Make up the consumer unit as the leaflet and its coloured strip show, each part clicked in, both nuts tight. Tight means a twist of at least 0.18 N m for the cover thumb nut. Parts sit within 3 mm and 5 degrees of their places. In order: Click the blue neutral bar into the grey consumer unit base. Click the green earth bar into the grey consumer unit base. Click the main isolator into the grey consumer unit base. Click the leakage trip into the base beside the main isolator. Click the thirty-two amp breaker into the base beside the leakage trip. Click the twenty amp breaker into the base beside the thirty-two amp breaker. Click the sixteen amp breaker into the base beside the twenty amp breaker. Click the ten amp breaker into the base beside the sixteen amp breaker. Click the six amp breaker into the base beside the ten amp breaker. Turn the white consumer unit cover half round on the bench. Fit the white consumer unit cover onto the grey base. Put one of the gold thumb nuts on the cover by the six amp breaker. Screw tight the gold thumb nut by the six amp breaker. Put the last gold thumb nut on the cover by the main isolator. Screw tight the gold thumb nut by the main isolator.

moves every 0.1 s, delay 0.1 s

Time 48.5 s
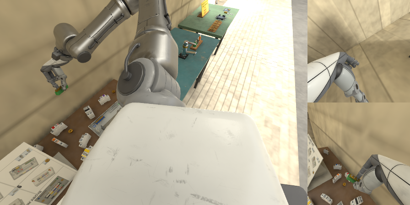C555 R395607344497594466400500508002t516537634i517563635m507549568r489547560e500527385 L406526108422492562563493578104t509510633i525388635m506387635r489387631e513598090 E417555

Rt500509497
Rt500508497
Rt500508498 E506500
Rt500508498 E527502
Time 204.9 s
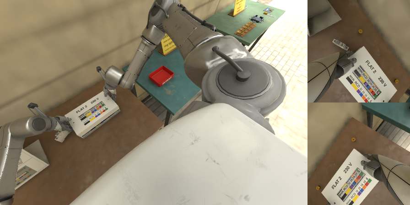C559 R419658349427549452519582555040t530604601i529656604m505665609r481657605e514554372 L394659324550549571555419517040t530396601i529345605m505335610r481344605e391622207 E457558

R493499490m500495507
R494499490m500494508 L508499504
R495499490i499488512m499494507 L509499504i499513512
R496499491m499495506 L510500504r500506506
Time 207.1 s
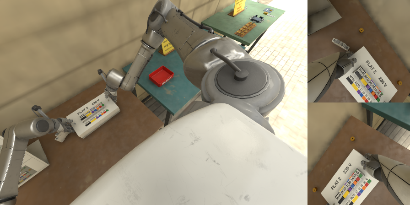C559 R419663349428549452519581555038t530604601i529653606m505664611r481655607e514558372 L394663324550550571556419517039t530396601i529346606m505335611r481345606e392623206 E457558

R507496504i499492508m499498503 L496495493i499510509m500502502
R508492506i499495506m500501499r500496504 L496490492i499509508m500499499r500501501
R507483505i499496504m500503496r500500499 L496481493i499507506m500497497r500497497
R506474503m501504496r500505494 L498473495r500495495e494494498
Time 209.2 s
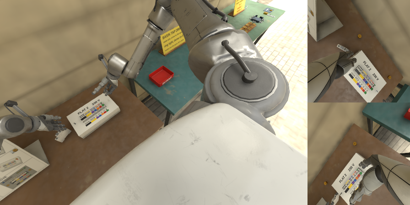C559 R424644353427545449515584552104t509494634i526612635m507616635r489544578e521540374 L390644320553545572553416514040t530396601i529345604m505334611r481344605e386618203 E457558

Rt500498500m500498500r501500495
R500500499500502500500t500503501i500499500m500495500r500500496
R500500500501506500500t501507501i500495500m500492500
R501501501502513498500t502510501i500493500m500490500
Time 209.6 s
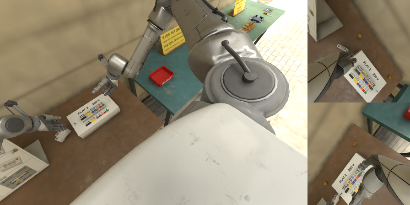C559 R424644353426545450515584552103t509491633i525608636m507611636r489543572e521541374 L390644320553545572553416514040t530396601i529345604m505334611r481344605e386618203 E457558

R501501502503520497500i500497498m500490500
R500503502503524497500t501505500i500498498m500490500
R498503502503527496500i500497499m500490500
R498503502503529495500t501502499i500493500m500495500
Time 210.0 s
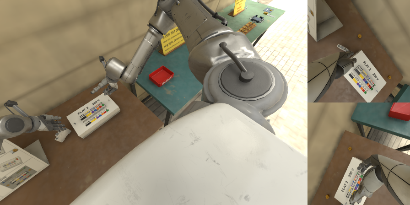C559 R423645355417549473532581549081t511502636i525600636m507598636r489543571e522546374 L390644320553545572553416514040t530396601i529345604m505334611r481344605e386618203 E457558

R497503503503529494500t501506500i500490500m500495500
R497503502501529494500t501509500i500496500m500496500
R497503503501529494500t501508500i500497500
R496503503500530494500t500501500i500498500m500497500
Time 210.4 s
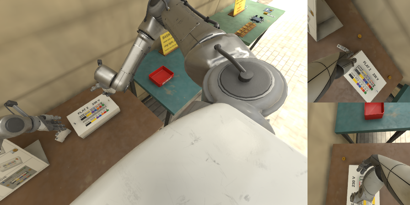C559 R422647358418556510556576532067t512508634i525591636m507590636r489543571e512549372 L390644320553545572553416514040t530396601i529345604m505334611r481344605e386618203 E457558

R496503503499530494500i500501500m500499500
R495502504499530494500t500501500i501499500
R495502505498529494500t500504499i500498499m500498499
R495503504497529495500t501515498i500492499m500493498r500501498
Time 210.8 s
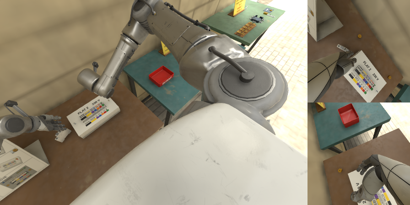C559 R421649362436563543571571502064t512510635i525591636m507588636r489543571e498551367 L390644320553545572553416514040t530396601i529345604m505334611r481344605e386618203 E457558

R494503505497529495500t500499500i500499500m500501500r501500500
R495503506496529496500t500499501i500500501m500502501r500500501
R495502506495530496500t499495500i500503500m500504501
R495503506495530497500m500502500
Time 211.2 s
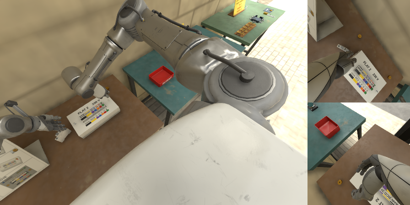C559 R420651366468571563567564463057t513514634i525588636m507587635r489543571e486555360 L390644320553545572553416514040t530396601i529345604m505334611r481344605e386618203 E457558

R495503507495529498500i500501500
R495503508494529498500
R495503509494529499500
R496503509495529500500e485511486
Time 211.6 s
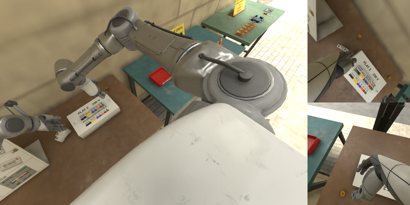C559 R419652368497576564549557435060t512513634i525589635m507589635r489544571e481560356 L390644320553545572553416514040t530396601i529345604m505334611r481344605e386618203 E457558

R496503509495529501500
R495502510494529502500
R497503510494529502500
R498503510495529503500
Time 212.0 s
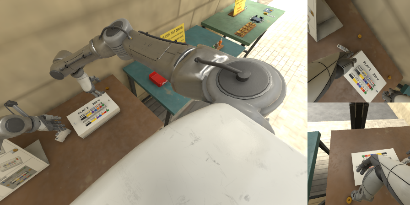C559 R417654372523582553515551415060t512513634i525589636m507589635r489544571e475566350 L390644320553545572553416514040t530396601i529345604m505334611r481344605e386618203 E457558

R498503510496529504500
R498503511496530504500
R499503511496530505500
R499503510497529505500
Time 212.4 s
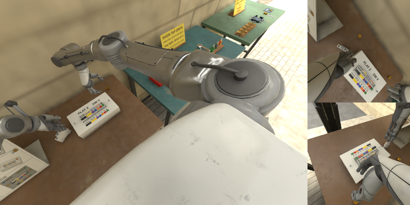C559 R416656376539587531472543414060t512513634i525589636m507589635r489544571e471572343 L390644320553545572553416514040t530396601i529345604m505334611r481344605e386618203 E457558

R499503511498529506500e507504506
R500503509499529506500e527499530
R502502511499530506500e538496537
R502502510499530507500e539496534
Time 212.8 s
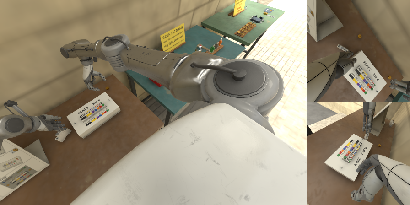C559 R415658380541591509435537434060t512513634i525589636m507589635r489544571e475573347 L391644320553545572553416514040t530396601i529345604m505334611r481344605e386618203 E457558

R501503509500530507500e539496529
R501503508501530507500e538495526
R501503508502530507500e535493523
R502503508502530507500e531491519
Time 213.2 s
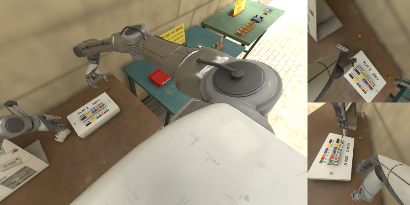C559 R414660383533594492409529471060t512513634i525589636m507589635r489544571e490571359 L390644320553545572553416514040t530396601i529345604m505334611r481344605e386618202 E457558

R502503508503531507500
R501504508504531506500
R501504506505530505500
R501504505505530504500e511496506
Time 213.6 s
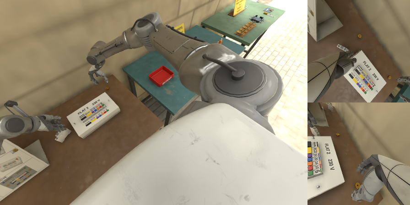C559 R413661387519597484404521517060t512513634i525589636m507589635r489544571e501566366 L390644320553545572553416514040t530396601i529345604m505334611r481344605e386618202 E457558

R501504504505530504500e516511504
R501505504506530504500 L501499500
R501504505506531504500
R500504505506531503500
